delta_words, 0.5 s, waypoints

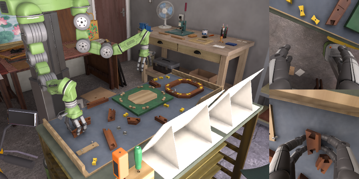R -318 724 933, 7 100 -5, -80 8 59, 38, tips 18 -27 147, 18 27 147, -18 27 147, -18 -27 147. L 67 646 1632, 0 100 0, -50 0 -87, 126, tips 18 74 147, 18 -74 147, -18 -74 147, -18 74 147. Base. Camera 1633, -1 46 89, 100 2 0

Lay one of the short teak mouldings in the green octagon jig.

R right 6 up 35 away 5 tipaway 0 close 18t500513496i500479493m500479493r500520493 L right 0 tipaway 0 B500500500
